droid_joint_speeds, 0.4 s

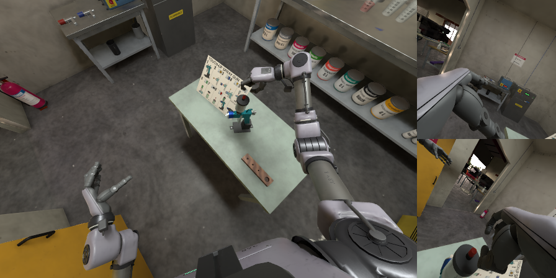R joints 37 32 79 81 -90 -56, 601 -340 409, 15 32 -94, 43 83 35, 13, tips 16 27 108, 23 66 109, 5 43 74, -11 40 66, -27 38 60. L joints -40 23 139 -36 -25 121, 383 286 452, 78 -52 -35, -61 -77 -22, 96, tips 15 12 123, 26 -105 124, 5 -106 125, -16 -106 122, -40 -102 103. Torso joints 711. Base. Head -18 69. Camera 213 -17 958, 34 -11 -93, -31 -95 0

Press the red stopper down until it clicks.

[0.06, -0.03, -0.09, -0.02, -0.07, 0.03, 0.87, 0.000, 0.000, 0.000, 0.000, 0.000, 0.000, 0.000, 0.000, 0.000, 0.000, 0.000, 0.000, 0.000, 0.000, 0.000, 0.00, 0.00, 0.00, 0.00, 0.00, 0.00, 0.00, 0.000, 0.000, 0.000, 0.000, 0.000, 0.000, 0.000, 0.000, 0.000, 0.000, 0.000, 0.000, 0.000, 0.000, 0.000, 0.000, 0.000, 0.000, 0.000, 0.00, 0.00]
